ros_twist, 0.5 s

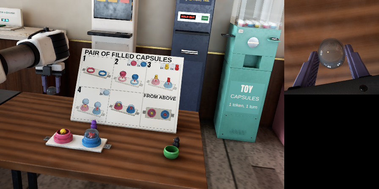R 860 265 74, 1 -1 -100, 37 -93 1, 45. Base. Camera -12 -558 497, 86 38 -35, 43 -90 6

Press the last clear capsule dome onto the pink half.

twist: {linear: {x: -0.156, y: -0.175, z: 0.021}, angular: {x: 0.00, y: 0.00, z: 0.00}}
gripper: {position: 0.039}
cmd_vel: {linear: {x: 0.000, y: 0.000}, angular: {z: 0.000}}
